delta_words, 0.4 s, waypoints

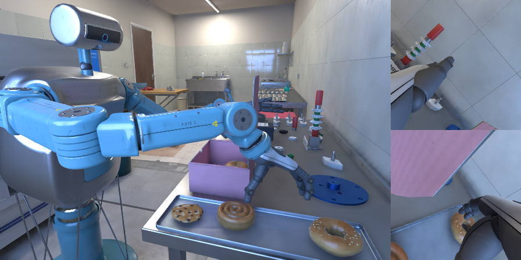R 182 288 471, 2 100 0, 99 -2 12, 96, tips 15 -21 118, 21 114 119, 4 116 120. L 284 165 939, 31 -2 -95, -95 -7 -31, 30, tips 56 -104 74, 27 -144 97, 4 -153 102. Base. Camera 380, 0 26 97, 100 2 0

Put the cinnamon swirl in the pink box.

R left 94 away 26 ccw 1 close 1t499500500i500500500m500501499 L right 0 open 1i500500500 B500500500
